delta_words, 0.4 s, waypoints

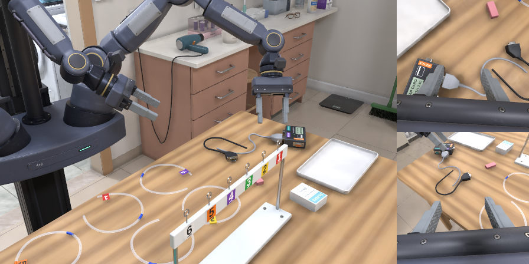R -121 454 956, 85 53 1, 2 0 -100, 70. L 212 522 1028, 0 83 -56, -100 -1 -2, 61. Camera 605, 0 48 88, 100 0 0

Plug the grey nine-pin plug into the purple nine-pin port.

R right 0 L left 136 down 15 near 54 tipaway 8 ccw 17 tipleft 1 close 8
